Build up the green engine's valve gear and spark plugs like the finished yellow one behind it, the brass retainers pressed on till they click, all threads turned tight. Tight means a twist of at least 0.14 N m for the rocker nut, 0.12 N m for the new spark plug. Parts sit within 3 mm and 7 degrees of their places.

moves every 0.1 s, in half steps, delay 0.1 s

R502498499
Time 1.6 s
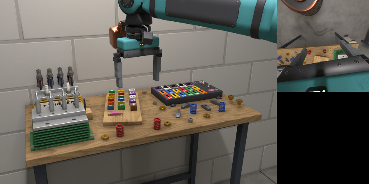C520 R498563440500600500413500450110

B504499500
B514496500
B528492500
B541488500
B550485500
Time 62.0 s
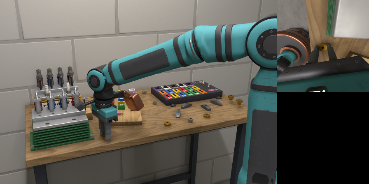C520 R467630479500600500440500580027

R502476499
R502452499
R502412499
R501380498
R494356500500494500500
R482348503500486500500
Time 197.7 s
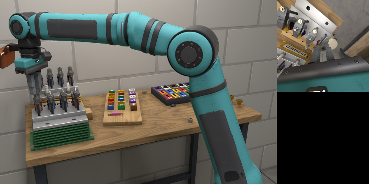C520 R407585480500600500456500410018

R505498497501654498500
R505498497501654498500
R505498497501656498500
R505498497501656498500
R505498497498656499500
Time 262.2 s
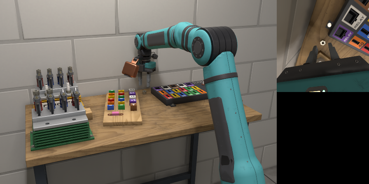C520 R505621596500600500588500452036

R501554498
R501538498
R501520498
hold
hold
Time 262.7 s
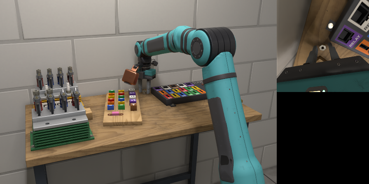C520 R505629596500600500587500451036

hold
R501498498500500500464
hold
hold
hold
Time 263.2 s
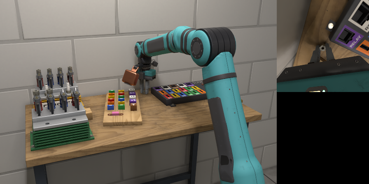C520 R505630596500600500587500451018

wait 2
R499476498
R496454493
R485426475502492501500
R468410453502484501500
R446406421500472500500
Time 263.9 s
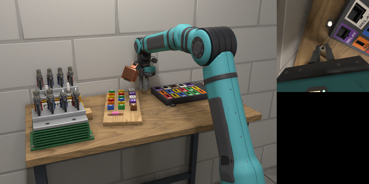C520 R503621594500600500589500454018

R428412397500464500500
R416422377500456500500
R410432367500454500500
R407440364499452502500
R406444361498450501500
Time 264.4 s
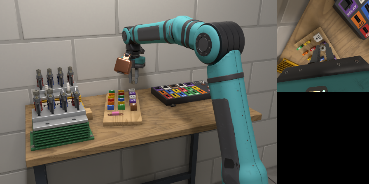C520 R489607574500600501597500477018

R404448361498450501500
R404446361498450499500
R404446361500450500500
R406446361500450500500
R406448361499450502500
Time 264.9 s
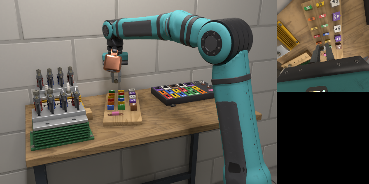C520 R470597548500600501599500510018

R406448359498450501500
R406448361498450501500
R406448361498450501500
R406448361499452502500
R406448361499452502500
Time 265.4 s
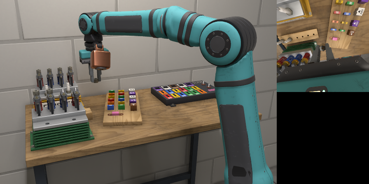C520 R451588521500600500591500543018

R408448362500452500500
R410450367500452500500
R420462382498456499500
R432476400498464501500
R452498429498474501500
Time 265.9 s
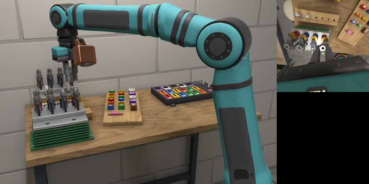C520 R432579494500600500571500570018

R472512454499484502500
R487516475
hold
hold
hold
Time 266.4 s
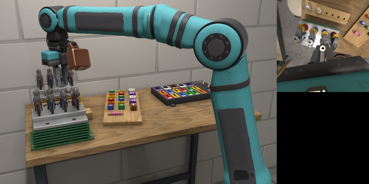C520 R428581488500600500566500575018

hold
hold
hold
R504496501
R506496502
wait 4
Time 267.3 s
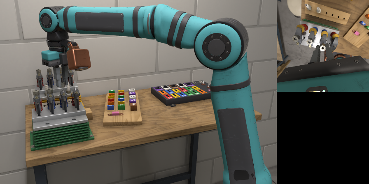C520 R429581488500600500566500575018

R502504499
R502512499
R502518499
R502520501
hold
hold
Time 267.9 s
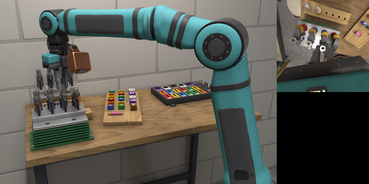C520 R429584489499600500566500575018

hold
hold
R502498499500546500500
R502498499500592500500
R502496499500630500500
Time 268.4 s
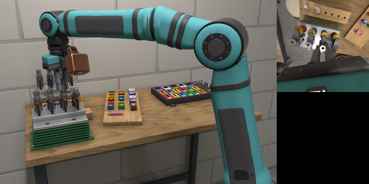C520 R428585489500600500574500568018

R502496499500644500500
R502496499500650500500
R504496499500652500500
R504496499500652500500
R504496499500652500500
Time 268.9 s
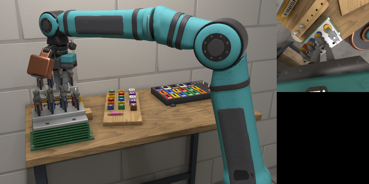C520 R428585489500600500597500477018

R504496499500652500500
R504496499500652500500
R504496499500654500500
R504496499500654500500
R505496497501654498500
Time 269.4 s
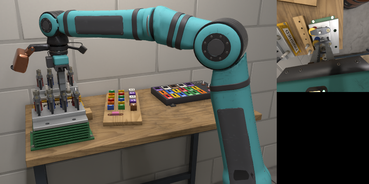C520 R428585489500600500531500405018

R505496497501654498500
R505496497501654498500
R505496497501654498500
R505496497501652498500
R505496497501652498500
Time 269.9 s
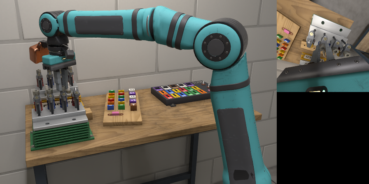C520 R428585489500600500434500425018

R505496497500652500500
R505496497500654500500
R505496497498654499500
R505496497498654499500
R505496497499654498500
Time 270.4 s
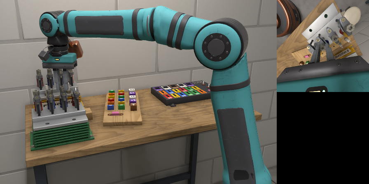C520 R428585489500600500402500518018

R503496497499654498500
R503496497498654499500
R503496497500652500500
R503496497500652500500
R503496497498646499500
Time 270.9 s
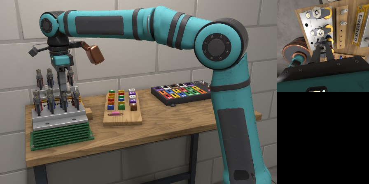C520 R429585489500600500466500594018

R503496497498608499500
R503496497498564499510
hold
R502498499500510500500
hold
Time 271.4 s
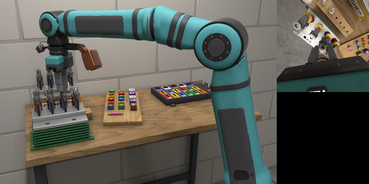C520 R429585488500600500522500597028

R502498501500494500500
R502496499500454500500
R502496499500408500500
R504498499500372500500
R504498499500356500500
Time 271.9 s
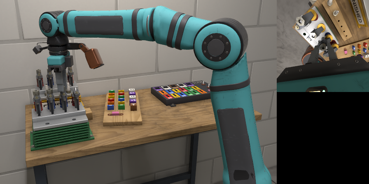C520 R429585488500600500486500599028

R504498499500350500500
R502496499499348502500
R502496499499346502500
R502496501499346502500
R502498501500346500500
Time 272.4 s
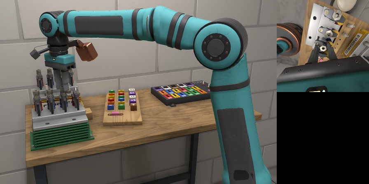C520 R429585489500600500413500549028

R502498499500346500500
R502498499499346502500
R502496499499346502500
R504496499499346502500
R504496499499346502500
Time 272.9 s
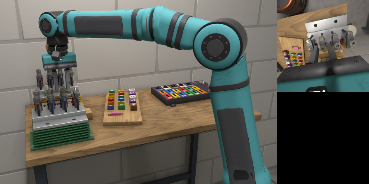C520 R428585489501600500413501450028

R502498499499346502500
R502498501499346502500
R502498501499346502500
R502496501499346502500
R502496499499346502500
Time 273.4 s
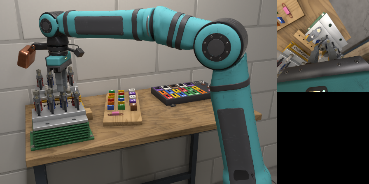C520 R428585489500600500499500400028

R502496499500346500500
R502496499498346499500
R502496499498346499500
R502498499498346499500
R504498499500346500500
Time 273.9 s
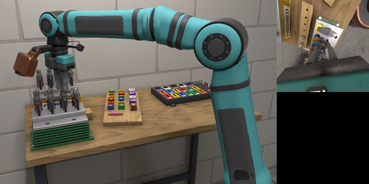C520 R428585489500600500591500458028

R504498499500348500500
R502496501500382500500
R502496501
R502496501500468500500
hold
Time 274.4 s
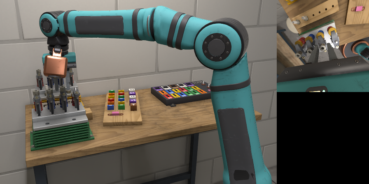C520 R428585489500600500597500526028

hold
hold
R502498499500500500472
hold
hold
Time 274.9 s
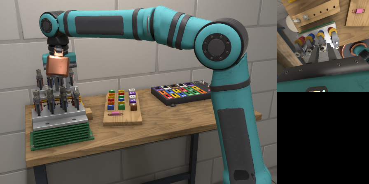C520 R428585489500600500596500529019

hold
R504498499500504500500
R504498499500538500500
R504498499500582500500
R504498499500620500500
R504498499500642500500
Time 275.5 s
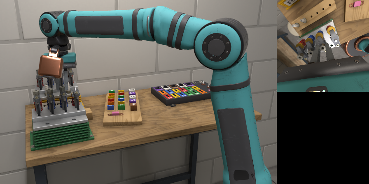C520 R428585489500600500600500505018

R504498499500650500500
R504498499500654500500
R504498499500656500500
R504498499500656500500
R504498499500656500500
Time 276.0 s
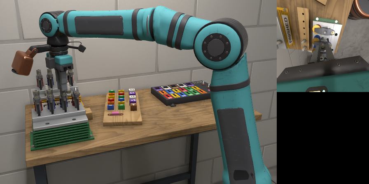C520 R428585489500600500558500419018

R504498499501656498500
R505498497501656498500
R505498497501656498500
R505498497501654498500
R505498497501654498500
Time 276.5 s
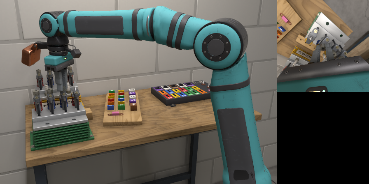C520 R428585489500600500459500409018

R505498497501656498500
R505498497501656498500
R505498497501656498500
R505498497499656498500
R505498497499656498500
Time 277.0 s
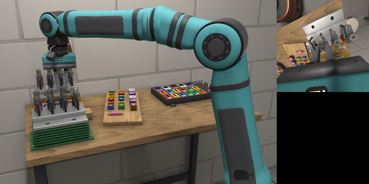C520 R428585489500600500400500499018

R505498497499656498500
R503498497501654498500
R503498497498654499500
R503498497498656499500
R503498497498656499500
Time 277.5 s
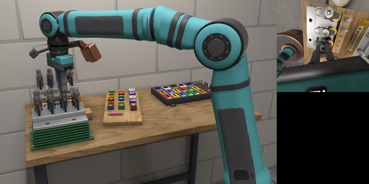C520 R429585489500600500440500580018

R503498497498656499500
R503498497498626499500
R503498497498582499510
hold
hold
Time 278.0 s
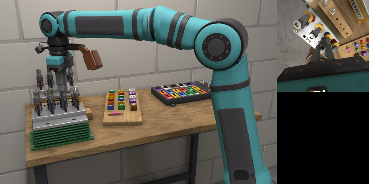C520 R429585489500600500519500598028

hold
hold
R502496501500472500500
R502496501500426500500
R502496501500384500500
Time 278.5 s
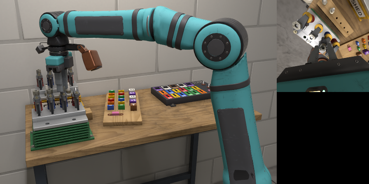C520 R428585489500600499511501599028

R504498499500360500500
R504498499499352502500
R504498499499348502500
R502496499499346502500
R502496499501346502500
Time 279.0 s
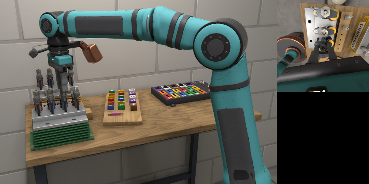C520 R429585489500600499431501572028

R502496499501346502500
R502498499501346502500
R502498499500346500500
R502498499500346500500
R502496499500346500500
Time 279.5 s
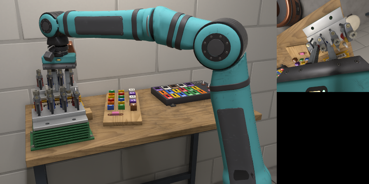C520 R429585489501600500403501477028

R504496499499346502500
R504496499499346502500
R504496499499346502500
R502496501499346502500
R502496501498346501500
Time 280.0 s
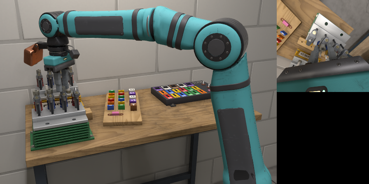C520 R429585489500600501481501402028

R502498501498346501500
R502498499498346499500
R502498499500346500500
R502496499500346500500
R502496499499346502500
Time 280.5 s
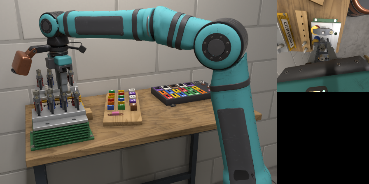C520 R429585489500600500568500426028

R502496499498346501500
R502498499498346499500
R502498501500368500500
R502498501500410500500
hold
